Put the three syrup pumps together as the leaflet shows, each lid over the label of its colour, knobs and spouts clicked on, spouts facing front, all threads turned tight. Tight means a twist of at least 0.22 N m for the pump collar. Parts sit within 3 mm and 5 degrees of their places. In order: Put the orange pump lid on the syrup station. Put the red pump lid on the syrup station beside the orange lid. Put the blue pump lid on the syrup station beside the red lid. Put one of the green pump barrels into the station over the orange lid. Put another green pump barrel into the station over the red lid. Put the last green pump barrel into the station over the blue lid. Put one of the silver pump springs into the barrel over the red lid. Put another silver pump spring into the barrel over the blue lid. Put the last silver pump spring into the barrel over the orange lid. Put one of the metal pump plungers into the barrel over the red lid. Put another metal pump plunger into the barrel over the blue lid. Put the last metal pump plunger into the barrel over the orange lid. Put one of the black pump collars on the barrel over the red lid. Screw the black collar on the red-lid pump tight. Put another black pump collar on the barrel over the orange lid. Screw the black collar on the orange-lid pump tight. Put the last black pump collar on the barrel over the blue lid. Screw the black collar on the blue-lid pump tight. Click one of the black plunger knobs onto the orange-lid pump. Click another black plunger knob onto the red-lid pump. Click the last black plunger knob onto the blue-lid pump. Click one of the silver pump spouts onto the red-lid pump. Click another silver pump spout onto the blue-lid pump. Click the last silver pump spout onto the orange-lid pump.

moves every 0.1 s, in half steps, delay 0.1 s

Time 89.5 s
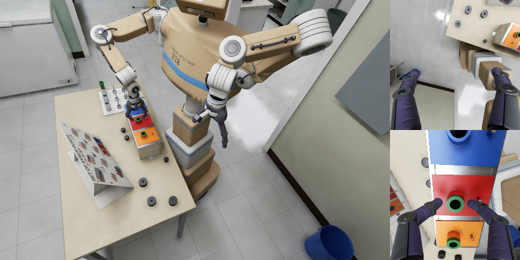C551 R440725450501600500591499541045t500469646i500531647e407625479 L529640362500600500429500571126t500575646i500426647e583554380

R451474557
R436482575
R429492582
R427498584e470484601
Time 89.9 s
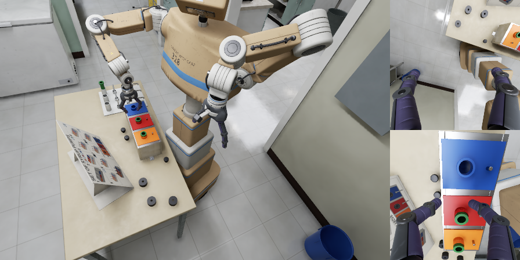C551 R430722461501600500591499541048t500467646i500532647e401621491 L529640362500600500429500571126t500575646i500426647e583554380

R427500584
R429500582e488500609
R429502582e496504612
R429506584500500502500e504502604
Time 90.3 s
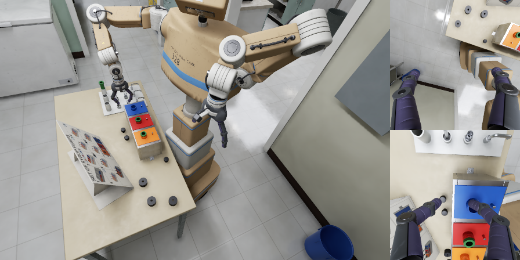C551 R412723480502600500591498541048t500467646i500532647e396619520 L529640362500600500429500571126t500575646i500426647e583554381

R427506584e512504601
R429506582e517504587
R429504582
R427506584
